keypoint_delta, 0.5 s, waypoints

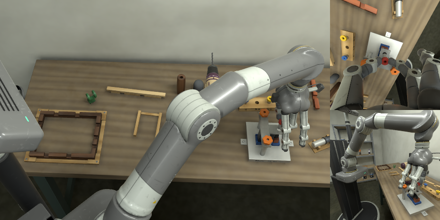R 381 1131 747, 1 100 -3, 21 -3 -98, 14, tips 0 -20 175, 30 94 176, 0 18 177, -30 98 176. Base. Camera 1282, -1 82 57, 100 1 0

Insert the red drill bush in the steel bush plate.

R502508500502499486496500514t500520491i500501500m500468484r500500500 B500500500
